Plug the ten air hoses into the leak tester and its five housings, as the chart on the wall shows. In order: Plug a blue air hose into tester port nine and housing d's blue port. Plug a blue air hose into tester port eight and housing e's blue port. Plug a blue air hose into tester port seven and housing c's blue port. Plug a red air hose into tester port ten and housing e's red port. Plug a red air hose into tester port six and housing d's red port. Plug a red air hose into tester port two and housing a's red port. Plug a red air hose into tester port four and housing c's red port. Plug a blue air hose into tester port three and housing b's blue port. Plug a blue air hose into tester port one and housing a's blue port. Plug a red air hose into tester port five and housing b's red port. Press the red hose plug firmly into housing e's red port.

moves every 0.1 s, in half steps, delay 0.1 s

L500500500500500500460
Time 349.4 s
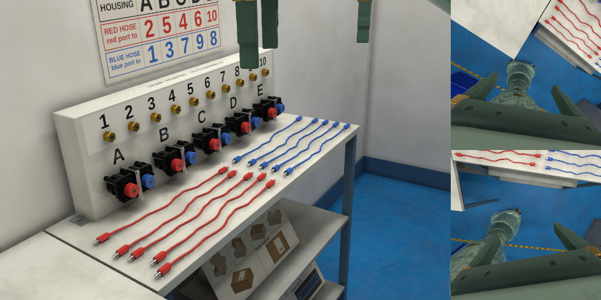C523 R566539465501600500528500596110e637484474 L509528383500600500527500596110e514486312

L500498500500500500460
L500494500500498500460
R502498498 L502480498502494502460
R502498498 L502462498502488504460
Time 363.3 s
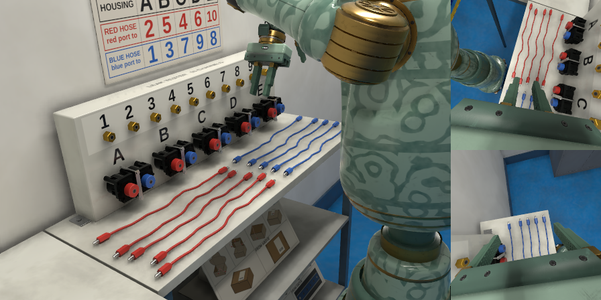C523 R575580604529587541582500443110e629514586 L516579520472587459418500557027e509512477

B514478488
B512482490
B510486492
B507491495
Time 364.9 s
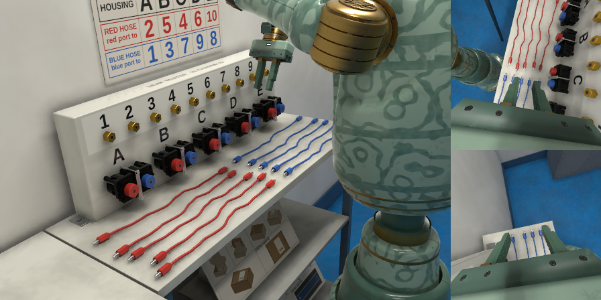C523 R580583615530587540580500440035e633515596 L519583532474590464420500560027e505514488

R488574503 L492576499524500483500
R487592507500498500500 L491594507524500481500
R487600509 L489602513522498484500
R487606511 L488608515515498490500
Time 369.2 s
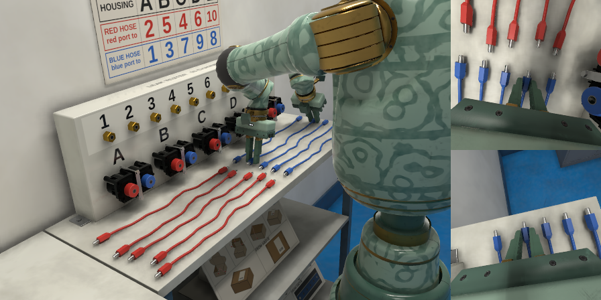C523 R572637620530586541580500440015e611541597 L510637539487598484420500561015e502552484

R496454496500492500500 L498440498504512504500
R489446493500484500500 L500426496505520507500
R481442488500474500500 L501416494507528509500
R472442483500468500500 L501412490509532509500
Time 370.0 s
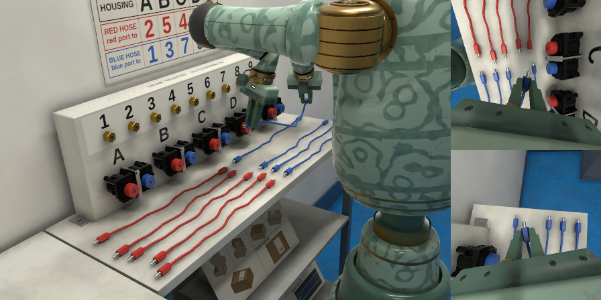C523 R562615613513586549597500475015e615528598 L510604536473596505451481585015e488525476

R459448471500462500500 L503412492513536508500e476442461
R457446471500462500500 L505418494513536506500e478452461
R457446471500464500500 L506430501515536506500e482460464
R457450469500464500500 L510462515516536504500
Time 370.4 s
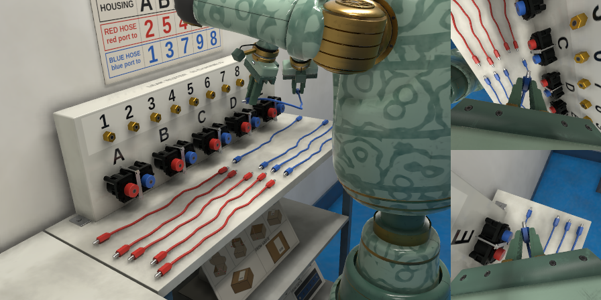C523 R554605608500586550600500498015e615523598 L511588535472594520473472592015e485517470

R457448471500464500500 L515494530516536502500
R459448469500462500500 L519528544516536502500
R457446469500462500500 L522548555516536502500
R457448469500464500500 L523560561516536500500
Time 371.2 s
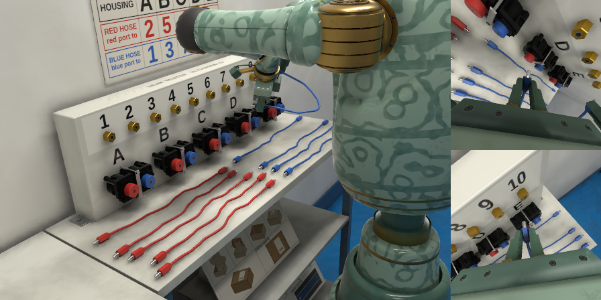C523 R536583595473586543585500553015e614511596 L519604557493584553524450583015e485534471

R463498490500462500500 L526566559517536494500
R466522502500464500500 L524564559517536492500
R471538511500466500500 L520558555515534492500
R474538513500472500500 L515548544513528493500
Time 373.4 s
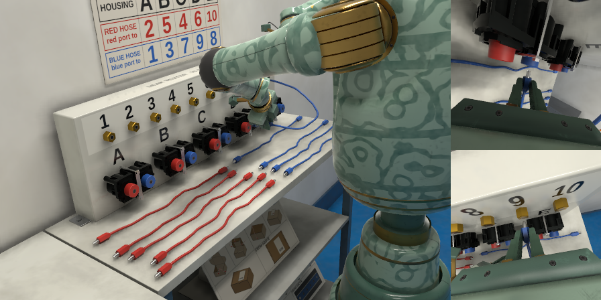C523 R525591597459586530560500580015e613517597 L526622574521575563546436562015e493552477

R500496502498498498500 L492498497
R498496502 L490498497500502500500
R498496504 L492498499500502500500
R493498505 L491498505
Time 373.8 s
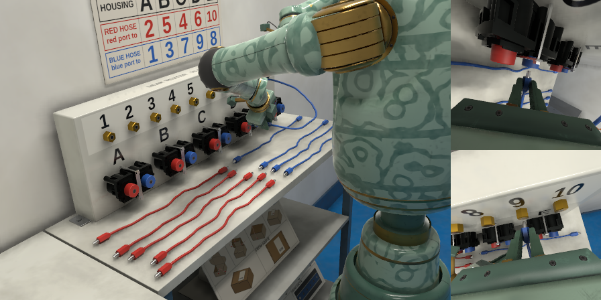C523 R525590597460587529559500581015e612517597 L524622574521575562546436561015e493552476

R489498507 L489498509
R487500509 L487500511
R487498511 L485498510
R489498509 L487498509
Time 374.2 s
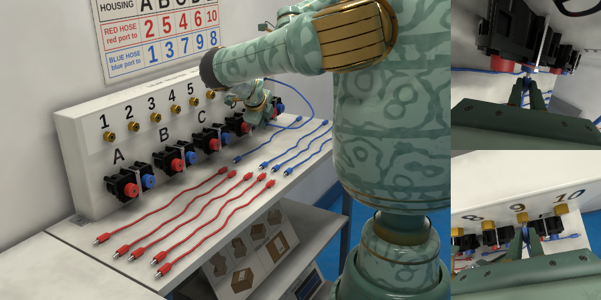C523 R523590598460587529559500581015e610517597 L523622575522575562547436561015e494553477

hold
hold
hold
R489498509 L489500507
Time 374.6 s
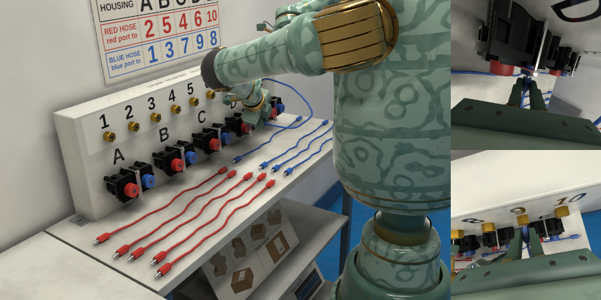C523 R522590599461587529559500581015e610517597 L522622576522575562547436561015e494553477

R483498512 L483500512
R478498516 L478500516
R476500517 L476500517
R478500518 L476500517
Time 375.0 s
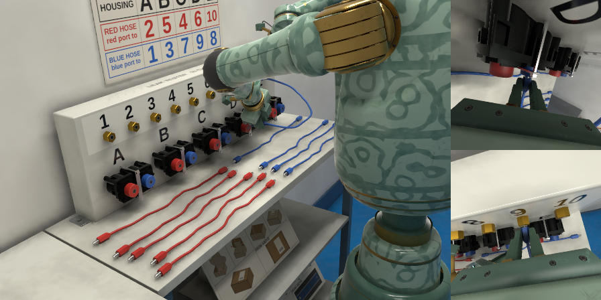C523 R521590600462588528559500581015e608517596 L521622576523576561547436561015e495554477

hold
R489498509 L489500507
R496498504 L496500504
R500498500 L500498498
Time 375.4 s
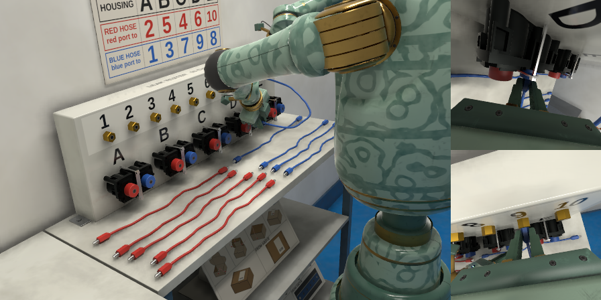C523 R521590600461588528559500581015e608517597 L521622577523576562547436561015e495553477

R502498496502498502500 L503498494
R502498496 L503498494
R502498496 L503498494500500500500
hold
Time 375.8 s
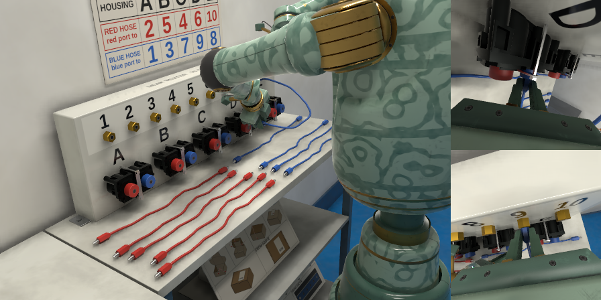C523 R521590600460587529559500581015e610517597 L521622577522575563547436561015e494553477

hold
L502498498500500500500
hold
hold
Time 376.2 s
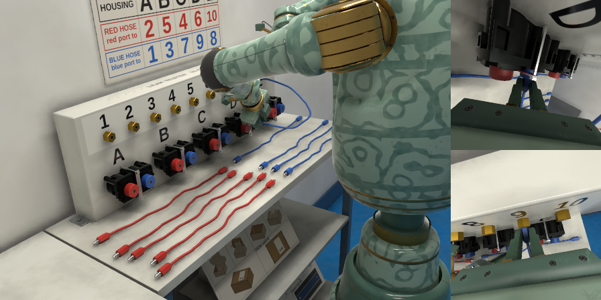C523 R521590600460587529559500581015e610517597 L521622577522575563547436561015e494553477

hold
L502498498
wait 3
R505498494500500500512 L502498498500500500512
hold
hold
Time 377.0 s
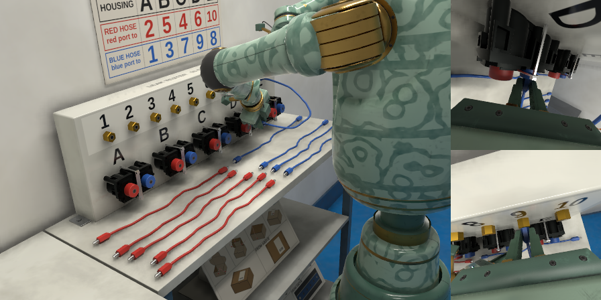C523 R522590599460587529559500581027e610517597 L521622577522575563547436561027e494553477

hold
hold
L500498498
R502498500 L502498496
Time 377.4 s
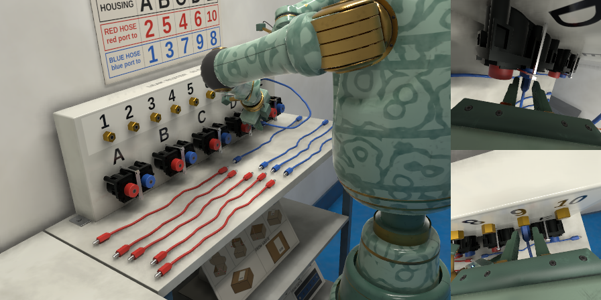C523 R522590599460587529559500581027e610517597 L521622576522575563547436561027e494553477

R504490498 L501494492
R509482495 L498486486
R515468488498504500500 L491472477498496500500
R524452483498510498500 L488460466498490502500
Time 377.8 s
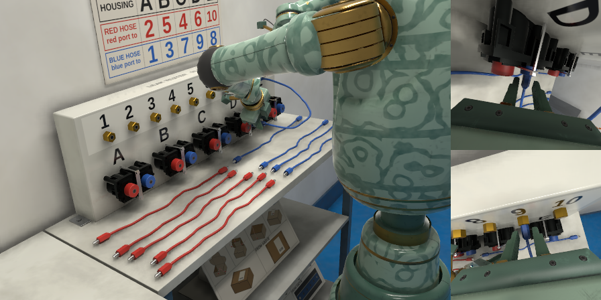C523 R523587598460587529559500580027e612515597 L520619574521575562546436562027e491550475

R530434479496518498500 L483446456496482504500
R537422474494526497500 L478436445494476503500
R541416472492532497500 L474432441491470505500
R541414474492534497500 L473430437489464505500
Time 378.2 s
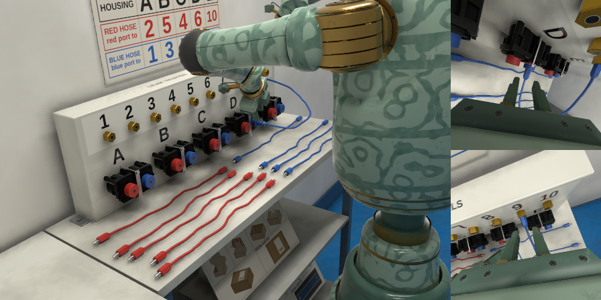C523 R531572594467589532572502569027e617508595 L516607563509578562537440571027e482538468

R540428482492536497500 L473428437487462505500
R541450496490536497500 L473428437487462505500
R543484515490536499500 L471428436488462503500
R549520534492538499500 L471426434488462503500
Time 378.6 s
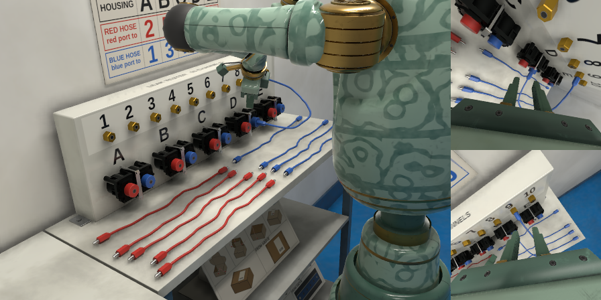C523 R539561593476591534587505548027e622503594 L510592550490582556517446583027e478524461

R551550546492536499500 L475430435486462502500
R555564550492536501500 L477434437486462500500
R557570553492536501500 L484454448486462500500
R558570553492536501500 L490480461486462500500
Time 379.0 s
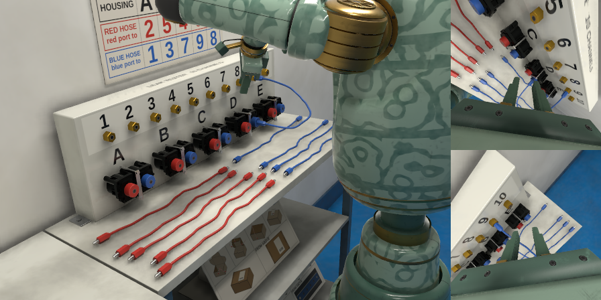C523 R550574603485593533597507523027e629511595 L505579537476587544494453588027e478511456

R557570553494536501500 L502516480486462498500
R557570553494536503500 L514550500488462497500
R555572550494536503500 L521576512488462497500
R551572548494534503500 L522586517488462497500
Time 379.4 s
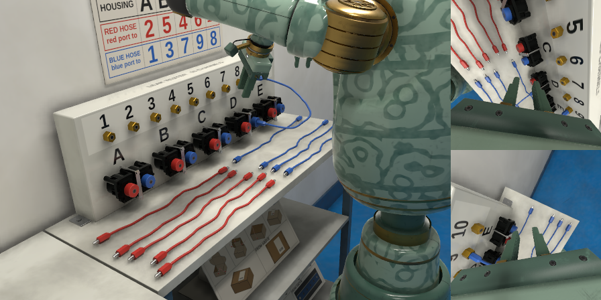C523 R560587613491595531600510500027e635518596 L506585536468590530472460587027e481511463

R538578542494534503500 L514592516488462497500
R520582534493536505500 L504592515489462495500
R503588527495536506500 L492594513491462495500
R490594521495534508500 L485594512491462495500
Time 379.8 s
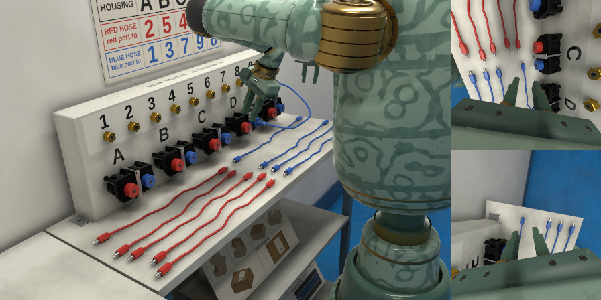C523 R567606622497596528595512471027e635526597 L508607540465593511444470577027e491527478

R480592518495534508500 L481592512493464493500
R474588515495532508500 L479588512493466491500
R474576513497528508500 L479576512495470493500
R479558512497522506500 L481556510496476496500
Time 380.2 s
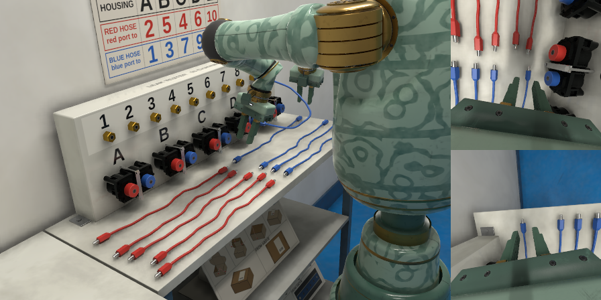C523 R563625626499597525585514449027e623534598 L504625542469595496425477562027e497542483

R483536508500514504500 L487534507498486498500
R490516503 L494516503500494498500
R494504499502502502500 L498506502
R498500500
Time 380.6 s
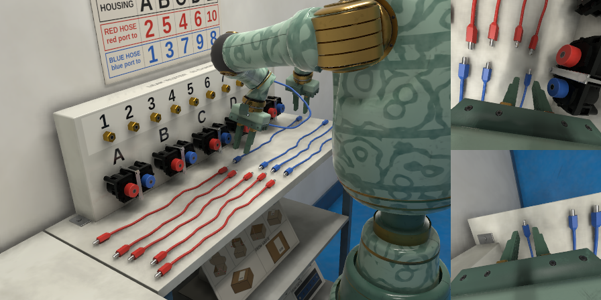C523 R560630627499597525581515443027e619537598 L502630543470595493420479557027e500546484

L500500500500500500500
R500498500 L500498500
hold
hold
hold
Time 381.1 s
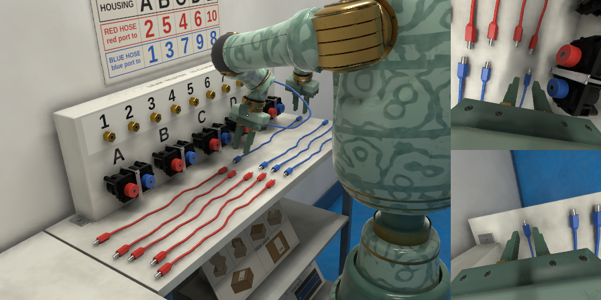C523 R560630627499597525581516443027e619537598 L502630543470595493420479557027e500546484

R500500498500500500496 L500500500500500502496
R500504498 L498504500498498504500
R498514498 L494514501491496509500
R496524498 L489522505487496513500
R494532499 L491528507489498511500
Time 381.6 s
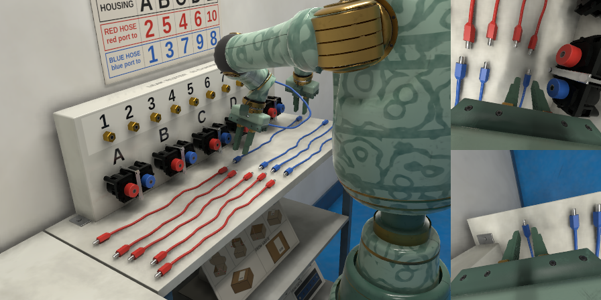C523 R560632627499597525581516443023e618539598 L501632544466594489420478556023e506549488

R496532502498502500500 L491530505493498505500
R496522502 L494522501
R498512500500500500500 L496512502500500502500
hold
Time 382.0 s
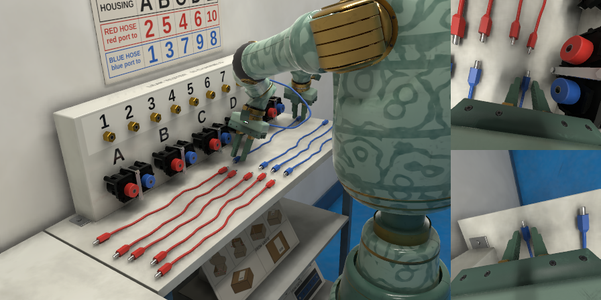C523 R559638627499597524580515442023e615542597 L499637545464592484420478556023e512553490

hold
hold
R500502500500500500477 L500502500500500500477
hold
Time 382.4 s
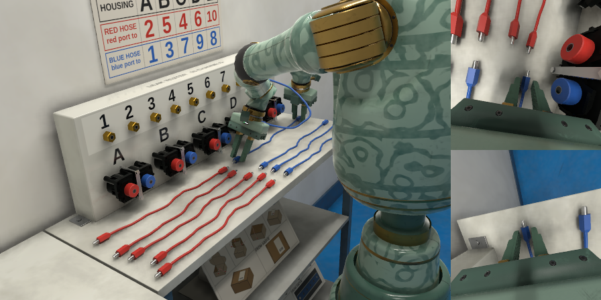C523 R559638627499597524580515442018e615542597 L499637545463591484421478556021e513553490

hold
hold
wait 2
R502500498 L502500498
R502498498 L502498498
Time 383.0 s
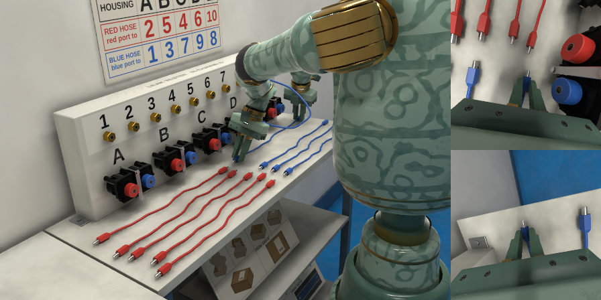C523 R559638627499597524580515443015e615542597 L499638545463591484421477556014e513553490

R507494495 L509492495
R513488491 L515486488
R522480482 L529476477
R533474476 L542472466
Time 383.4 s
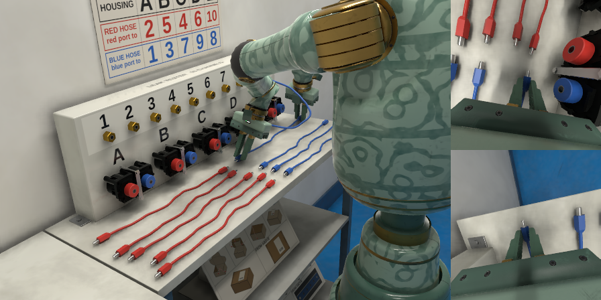C523 R561636625499597524581515443015e619540598 L502635543463591485421477556014e509550489

R546474467 L559472454e465474486
R555478460 L575478444
R564484453 L584484435500500500500
R570490449 L588488431500502500500
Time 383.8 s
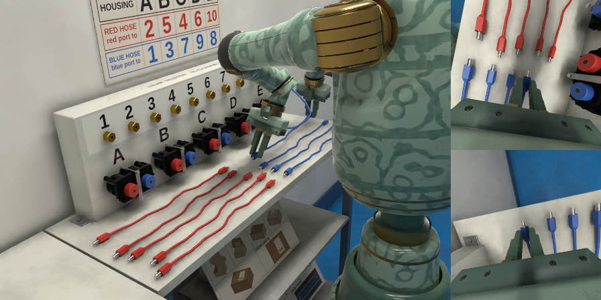C523 R572632617499597525580516443015e632536597 L517630532462592486421476557014e503545487

R570494447 L586488435500508502500
R570496447500498500500 L577482442500514504500
R566496451500494498500 L557466458503522506500
R561494455498488498500 L539446472505530507500
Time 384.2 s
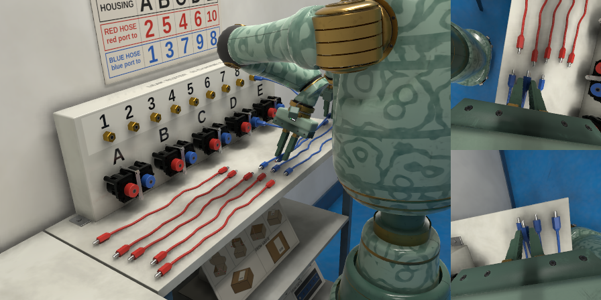C523 R587630606498597525582516444015e647536593 L532626521459591491428473564014e504541488

R553486462498480498500 L517428490505534507500
R542476468498472496500 L502418504507536507500
R529460479498464496500 L488416521509536507500e487426490
R513446487498462496500 L478420534509536507500e484436484
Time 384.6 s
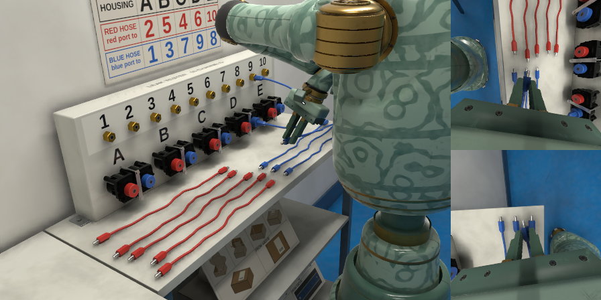C523 R595625600495597523591514461015e660535586 L534610521454589508448466578014e502526488

R502438496498462496500 L471426545509536507500
R494436499499460494500 L466428553511538507500
R478444502499460494500 L465430559511538505500
R464456502500460496500 L465430559512536503500
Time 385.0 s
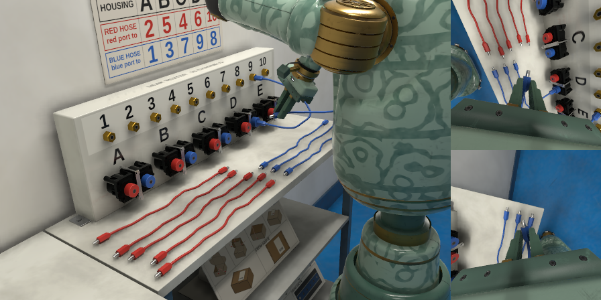C523 R594613599492598520599511489015e666534582 L527595532455585527472458586014e498514483

R447470502500460496500 L463430558512536503500
R437480505500460496500 L465430559512536503500
R429486504500460496500 L465430559512536501500
R427486504500460496500 L467432557512536499500
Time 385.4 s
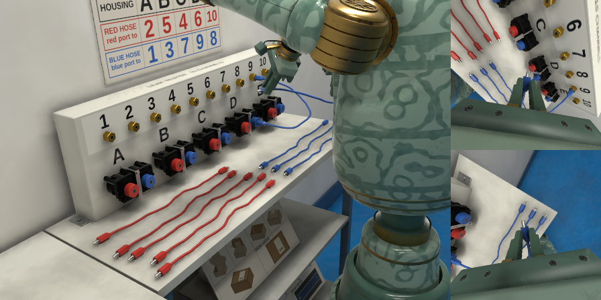C523 R582608600489598518598508518015e657533588 L520580544463582544496451587013e492507474

R427486504500460496500 L467430557514538500500
R427488506502460496500 L470434555514536500500
R427488506502460498500 L472448551514536498500
R429488504502462498500e433484521 L479470544512536497500
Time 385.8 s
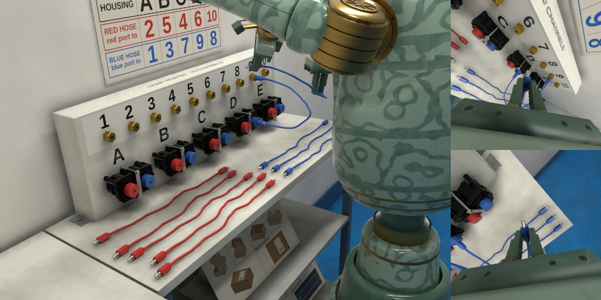C523 R567606601487598515589505546015e643532595 L513567556477577559518444581013e485506466

R431490502502460498500e436486517 L488504539513538495500
R437496503504460496500 L498534536513536495500
R449516502502462496500 L507558543511536495500
R464532502502464498500 L514566554511534495500
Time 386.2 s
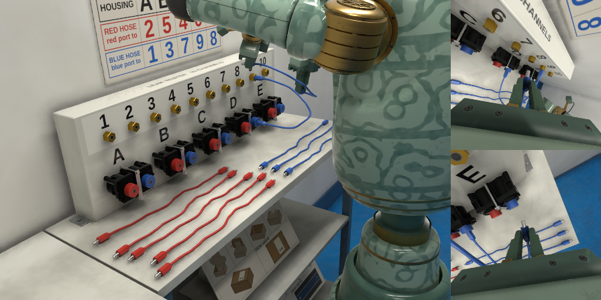C523 R554606602486598513573501569015e630530598 L512572564497573568536437569013e481517464

R480552502502470500500e472512503 L517570564509526495500
R490562503502478500500e478518502 L515568566507518495500
R496558504502488500500e478518502 L510556557502510496500
R498548504 L507544543
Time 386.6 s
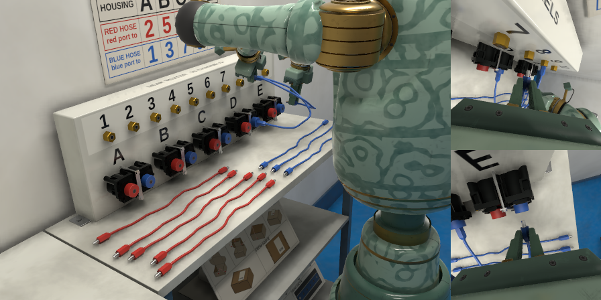C523 R550618603485598511560500580015e624533598 L514586578509570571544433560013e485530473

R498526504 L503528527500502500500
R500512500 L503514512
hold
hold
